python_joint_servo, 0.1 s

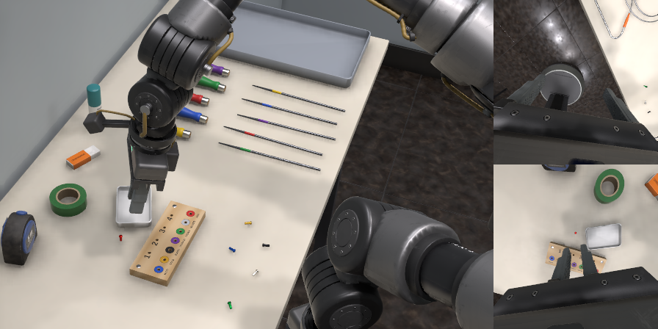R joints -54 127 25 99 -46 6 146, 524 -510 895, 19 -5 -98, -27 -96 0, 20. L joints 114 -13 -116 92 -57 22 -163, 452 -71 936, 0 0 -100, 0 -100 0, 110. Torso joints 701. Camera 803 334 1788, -36 -64 -67, -90 43 6
right.servo_j([-0.947, 2.223, 0.430, 1.730, -0.795, 0.104, 2.552])
right.gripper.move(0.020)
left.servo_j([1.990, -0.233, -2.027, 1.610, -0.999, 0.386, -2.853])
left.gripper.move(0.110)
torso.move(0.701)

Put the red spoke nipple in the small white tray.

right.servo_j([-1.070, 2.232, 0.456, 1.684, -0.707, 0.002, 2.614])
left.servo_j([1.990, -0.232, -2.027, 1.611, -0.999, 0.386, -2.852])
